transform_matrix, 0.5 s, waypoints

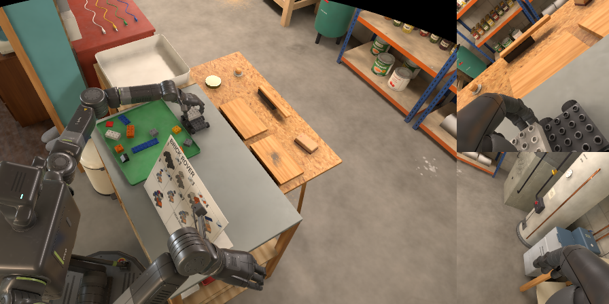R 603 -173 446, 0 0 -100, 100 0 0, 96, tips 15 -12 123, 21 106 124, 4 106 125, -13 107 122, -28 104 102. L 466 691 55, 1 0 -100, -86 -51 -1, 57, tips 16 -13 124, 23 -84 125, 6 -84 125, -11 -42 56, -22 -42 51. Base. Camera 531 -422 1298, 6 58 -81, 100 -3 6
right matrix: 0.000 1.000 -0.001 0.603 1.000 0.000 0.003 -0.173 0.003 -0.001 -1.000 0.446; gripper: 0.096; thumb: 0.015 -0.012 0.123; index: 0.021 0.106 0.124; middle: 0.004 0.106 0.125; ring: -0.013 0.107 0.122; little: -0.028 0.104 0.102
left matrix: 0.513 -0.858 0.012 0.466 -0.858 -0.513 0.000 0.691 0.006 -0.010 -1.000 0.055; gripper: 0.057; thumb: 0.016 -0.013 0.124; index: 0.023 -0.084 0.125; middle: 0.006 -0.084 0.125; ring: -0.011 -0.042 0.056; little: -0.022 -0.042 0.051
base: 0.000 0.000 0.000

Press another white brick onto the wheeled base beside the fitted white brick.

right matrix: 0.000 1.000 -0.001 0.602 1.000 0.000 0.000 -0.173 0.000 -0.001 -1.000 0.446
left matrix: 0.505 -0.863 0.001 0.464 -0.863 -0.505 0.000 0.690 0.001 -0.001 -1.000 0.037; gripper: 0.043; thumb: 0.020 -0.059 0.109; index: 0.022 -0.058 0.121; middle: 0.005 -0.060 0.119; ring: -0.011 -0.043 0.056
